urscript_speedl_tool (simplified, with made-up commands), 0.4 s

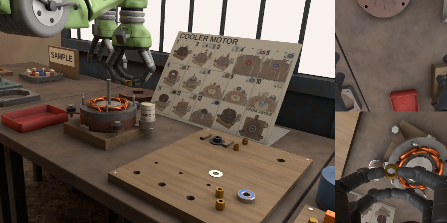R -82 179 780, 1 100 0, -98 1 18, 14, tips 18 -15 131, 18 16 130, -18 6 130, -18 -6 130. L -201 184 1080, 0 100 0, 65 0 -76, 126, tips 19 87 139, 18 -86 139, -18 -86 139, -18 86 139. Base. Camera 307, 2 30 95, 100 -6 0

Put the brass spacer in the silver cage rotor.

right: speedl(in_tool([-0.090, 0.134, -0.066, 0.00, 0.00, 0.00]), a=5)
right: rq_move(254)
right: set_thumb([0.000, 0.000, 0.000])
right: set_index([0.000, 0.000, 0.000])
right: set_middle([0.000, 0.000, 0.000])
right: set_ring([0.000, 0.000, 0.000])
left: speedl(in_tool([0.000, -0.001, 0.000, 0.00, 0.00, 0.00]), a=5)
left: rq_move(0)
left: set_thumb([0.000, 0.000, 0.000])
left: set_index([0.000, 0.000, 0.000])
left: set_middle([0.000, 0.000, 0.000])
left: set_ring([0.000, 0.000, 0.000])
set_base([0.000, 0.000, 0.000])
